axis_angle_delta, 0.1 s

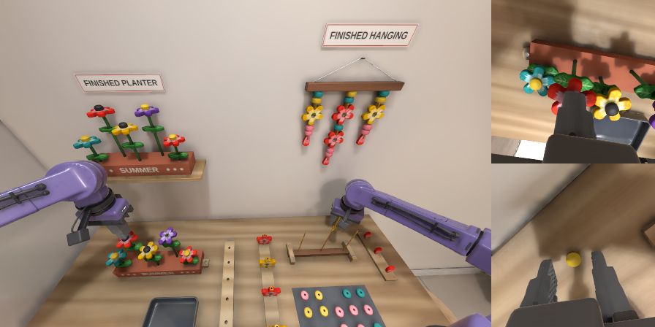R 426 -476 44, 11 -9 -99, -66 -75 0, 38. L 461 265 200, 1 0 -100, -19 -98 0, 0. Base. Camera 132 -21 643, 78 -18 -60, -22 -97 0

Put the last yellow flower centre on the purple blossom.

right position: 0.1 0.1 0.0; rotation: -0.48 0.87 -0.01 0.1
left position: 0.1 0.1 -0.8; rotation: -0.04 1.00 0.00 0.3; gripper: 0.0
base: 0.0 0.0 0.0
